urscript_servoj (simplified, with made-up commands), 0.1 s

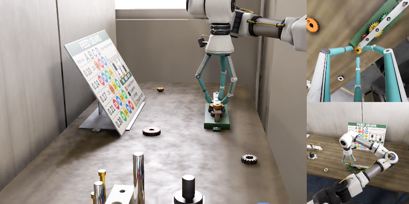R joints 73 93 -53 122 -81 103 60, 340 -393 989, 0 0 -100, -86 51 0, 40, tips 0 -26 199, 23 13 199, -22 13 199. Torso joints 294. Base. Camera 1200 429 1324, -57 -77 -28, -80 60 -1
servoj([1.2776, 1.6317, -0.9190, 2.1209, -1.4086, 1.7937, 1.0514])
rq_move(197)
set_thumb([0.000, -0.026, 0.199])
set_index([0.023, 0.013, 0.199])
set_middle([-0.022, 0.013, 0.199])
set_torso([0.294])
set_base([0.000, 0.000, 0.0000])

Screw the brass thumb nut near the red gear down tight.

servoj([1.2574, 1.6450, -0.9394, 2.1348, -1.4287, 1.7533, 1.0005])
set_thumb([0.000, -0.027, 0.200])
set_middle([-0.023, 0.014, 0.199])
set_base([0.000, 0.000, -0.0002])
